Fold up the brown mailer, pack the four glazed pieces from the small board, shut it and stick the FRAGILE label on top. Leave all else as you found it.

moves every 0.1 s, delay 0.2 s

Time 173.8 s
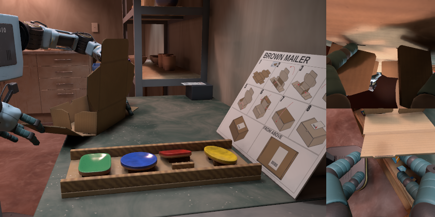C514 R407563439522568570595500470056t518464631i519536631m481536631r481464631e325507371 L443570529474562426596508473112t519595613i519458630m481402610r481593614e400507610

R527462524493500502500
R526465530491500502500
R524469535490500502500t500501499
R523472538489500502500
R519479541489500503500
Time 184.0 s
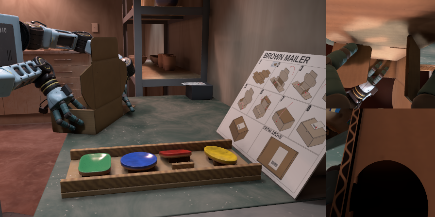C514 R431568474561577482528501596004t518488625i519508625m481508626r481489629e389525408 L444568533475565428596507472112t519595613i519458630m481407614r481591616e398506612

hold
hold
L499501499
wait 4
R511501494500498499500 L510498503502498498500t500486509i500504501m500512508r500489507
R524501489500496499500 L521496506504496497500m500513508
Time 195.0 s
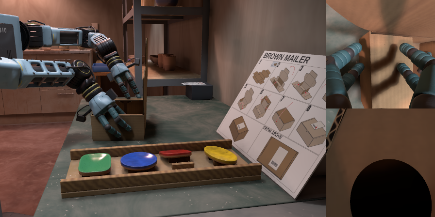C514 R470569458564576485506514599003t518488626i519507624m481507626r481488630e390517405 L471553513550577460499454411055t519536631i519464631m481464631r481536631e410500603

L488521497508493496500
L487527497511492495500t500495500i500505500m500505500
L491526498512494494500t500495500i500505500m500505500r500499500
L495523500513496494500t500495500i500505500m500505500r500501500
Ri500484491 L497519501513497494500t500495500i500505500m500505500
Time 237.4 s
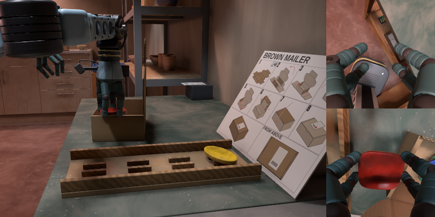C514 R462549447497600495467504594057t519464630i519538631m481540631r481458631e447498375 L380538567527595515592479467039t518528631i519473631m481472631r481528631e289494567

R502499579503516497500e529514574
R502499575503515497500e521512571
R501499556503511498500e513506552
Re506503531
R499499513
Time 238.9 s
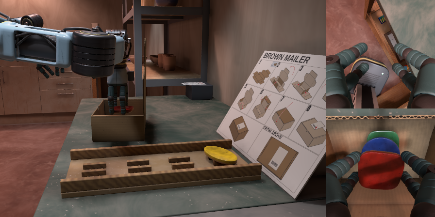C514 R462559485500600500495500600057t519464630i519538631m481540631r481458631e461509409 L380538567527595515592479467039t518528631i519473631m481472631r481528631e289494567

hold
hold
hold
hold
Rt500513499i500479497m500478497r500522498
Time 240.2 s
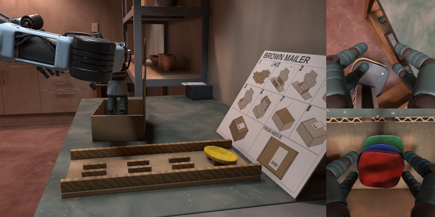C514 R462567485500600500495500600069t519458631i519543631m481545631r481452631e461511408 L380538567527595515592479467039t518528631i519473631m481472631r481528631e289494567

hold
R499496499
R499480499
R499461497
R499450487500501500500
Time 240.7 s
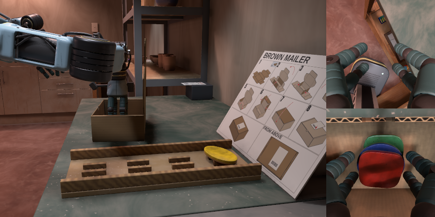C514 R462567485500600500495500600076t519454631i519546631m481546631r481454631e461511408 L380538567527595515592479467039t518528631i519473631m481472631r481528631e289494567

R498450473500503500500
R497464452500505500500
R496479434500507500500
R495492421499508500500
R494497415499509501500
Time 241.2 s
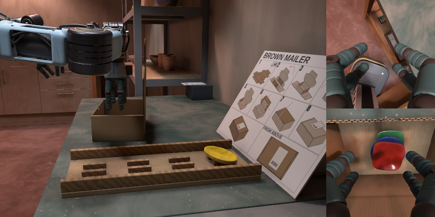C514 R462551479500600501498499600076t519454631i519546631m481546631r481454631e460506402 L380538567527595515592479467039t518528631i519473631m481472631r481528631e289494567

R494499412499510501500
R494500413499511501500
R500500415499514501500e430473436
R509500420499519501500
R523500434499526501500
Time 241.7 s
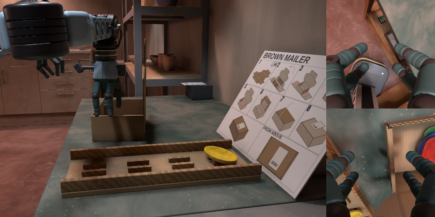C514 R460549447501600501509499600076t519454631i519546631m481546631r481454631e444496372 L380538567527595515592479467039t518528631i519473631m481472631r481528631e289494567

R536500451499532500500
R546500466499536500500
R553500475499537500500
R560501480499537500500
R568502483500536499500
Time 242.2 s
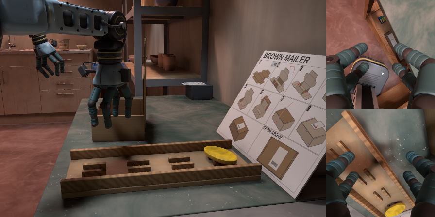C514 R470549423500600501542500591076t519454631i519546631m481546631r481454631e427490359 L380538567527595515592479467039t518528631i519473631m481472631r481528631e289494567

R575504487500530499500
R581506491500524499500
R584507494499518499500
R586507495499515498500
R586508496499514498500
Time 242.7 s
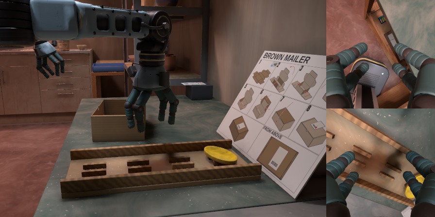C514 R496550417499600501577500564076t519454631i519546631m481546631r481454631e439494367 L380538567527595515592479467039t518528631i519473631m481472631r481528631e289494567

R581508497499513498500
R557507498
R531505499499505499500
hold
hold
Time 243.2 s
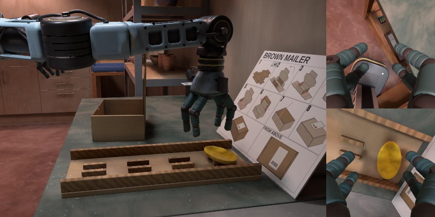C514 R528552416499600501587500549076t519454631i519546631m481546631r481454631e457503390 L380538567527595515592479467039t518528631i519473631m481472631r481528631e289494567

hold
hold
R501508498499501499500t500505500i500495500m500495500r500505500
R503517494500502500500
R505524491500503500500t500503500i500497500m500497500r500503500
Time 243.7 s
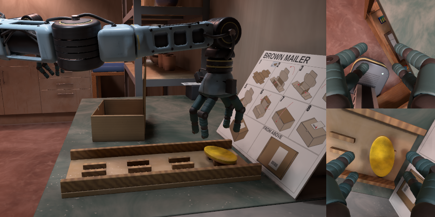C514 R532553416500600501588500548076t519454631i519546631m481546631r481454631e458503394 L380538567527595515592479467039t518528631i519473631m481472631r481528631e289494567

R506526491500503500500t500508500i500489500m500489500r500512500
R504524493t500501500i500499500m500499500r500501500
R502520496
R499518498
R499516499
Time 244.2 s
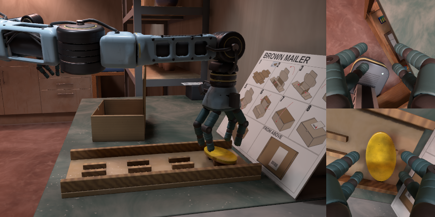C514 R534561413499600500589500545060t519462631i519538631m481538631r481463631e459506397 L380538567527595515592479467039t518528631i519473631m481472631r481528631e289494567

R498511499
R499506500
hold
hold
hold
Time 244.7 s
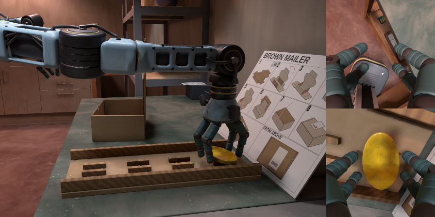C514 R534567412500600500589500545065t519459631i519541631m481541631r481459631e459508397 L380538567527595515592479467039t518528631i519473631m481472631r481528631e289494567

hold
hold
R498498500
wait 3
Rt500506500i500495500m500495500r500505500
hold
Ri500495500m500495500r500505500
Rt500505500i500495500m500495500r500505500
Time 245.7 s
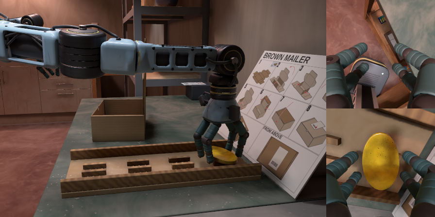C514 R534567413500600500589500545064t519460631i519540631m481541631r481460631e459508397 L380538567527595515592479467039t518528631i519473631m481472631r481528631e289494567

Rt500505500i500495500m500495500r500505500
Rt500505500i500495500m500495500r500505500
Rt500499500i500500499m500499500r500505500
Rt500501500i500499500m500499500r500501500
Rt500507499i500488498m500488498r500510498
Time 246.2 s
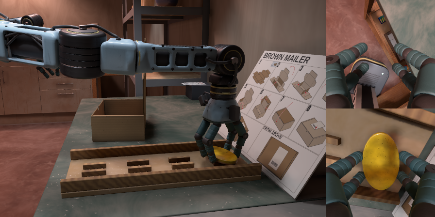C514 R534567413500600500589500545051t519467631i519534631m481534631r481467631e459508397 L380538567527595515592479467039t518528631i519473631m481472631r481528631e289494567

Rt500515497i500477495m500478495r500520495
Rt500519495i500471492m500471492r500527492
Rm500473492
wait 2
R498491500t499517496
R498481500e499491497
R494463501
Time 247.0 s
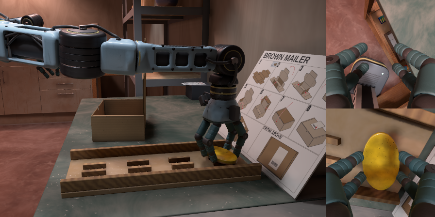C514 R534567413500600500589500545047t519469630i519533631m481532631r481469631e459508397 L380538567527595515592479467039t518528631i519473631m481472631r481528631e289494567

R487450501500499500500
R468450503500496500500
R446460505500493500500
R427475506500490500500
R415487508500488500500
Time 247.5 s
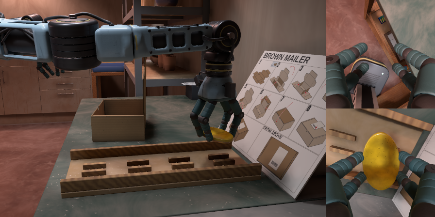C514 R529553413500600500589500547047t519469630i519533631m481532631r481469631e457503391 L380538567527595515592479467039t518528631i519473631m481472631r481528631e289494567

R409495509500487501500
R407499510500485502500e452478455
R409500512500479503500e456483464
R414500514501472503500
R423500516501466502500
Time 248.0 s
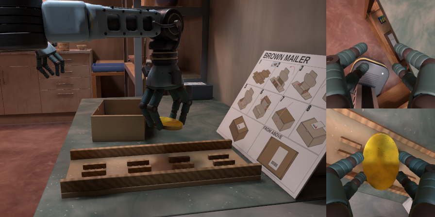C514 R498549416502600499579499561047t519469630i519533631m481532631r481469631e440494368 L380538567527595515592479467039t518528631i519473631m481472631r481528631e289494567

R432500517501463502500
R439500519500461502500
R445500524500462502500
R456500538500465501500
R468499553500470501500
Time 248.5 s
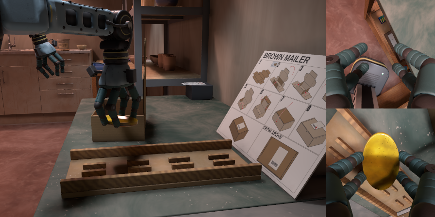C514 R470549423501600500545500589047t519469630i519533631m481532631r481469631e427490359 L380538567527595515592479467039t518528631i519473631m481472631r481528631e289494567

R482499566500477501500
R493500572500483501500
R500500575501488501500
R503499576501490500500
R504499577501491500500
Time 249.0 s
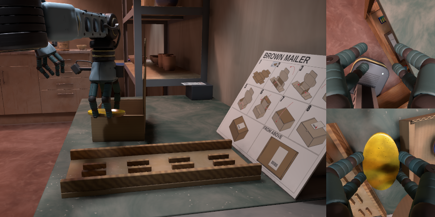C514 R461549444500600499512501599047t519469630i519533631m481532631r481469631e440494368 L380538567527595515592479467039t518528631i519473631m481472631r481528631e289494567

R504499577501491499500e539522574
R504499578501492499500
R504499573501492499500
R503498554501494499500
hold
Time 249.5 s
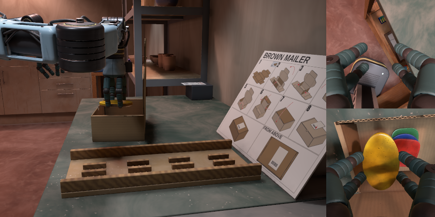C514 R463549474500600499499501600047t519469630i519533631m481532631r481469631e459504396 L380538567527595515592479467039t518528631i519473631m481472631r481528631e289494567

R500499512
hold
hold
hold
hold
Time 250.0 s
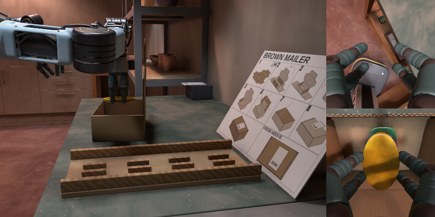C514 R463549485500600500495500600047t519469630i519533631m481532631r481469631e462506409 L380538567527595515592479467039t518528631i519473631m481472631r481528631e289494567

hold
R500499498
R501500498
hold
hold
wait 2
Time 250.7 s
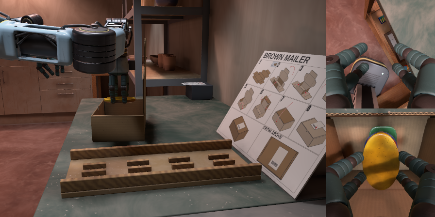C514 R463549485500600500495500600047t519469630i519533631m481532631r481469631e462507409 L380538567527595515592479467039t518528631i519473631m481472631r481528631e289494567

R499514499
R499528499
R499538499
R499538499
R500531500
R500522500
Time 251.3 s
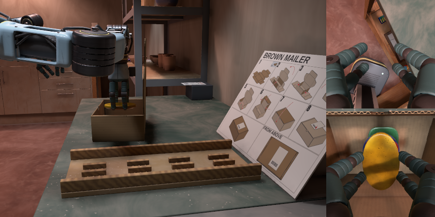C514 R464555485500600500495500600047t519469630i519533631m481532631r481469631e461509409 L380538567527595515592479467039t518528631i519473631m481472631r481528631e289494567

R499512499
hold
hold
hold
hold
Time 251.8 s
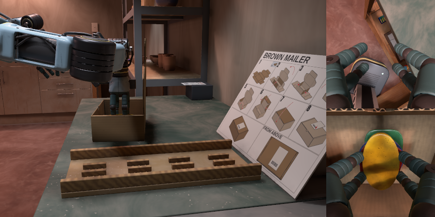C514 R464564485500600500495500600047t519469630i519533631m481532631r481469631e461511408 L380538567527595515592479467039t518528631i519473631m481472631r481528631e289494567

Rt500513497i499479495m499479495r499520495
Rt500504499i500493499m500493499r500507499
Rt500499500i500501500m500501500r500499500
Rt500497500i500503500m500503500r500497500
Rt500495500i500505500m500504500r500495500
R500500500t500493500i500506500m500506500r500493500
Rt500495501i500504500m500504500r500492501
Ri500501500m500502500r500496501
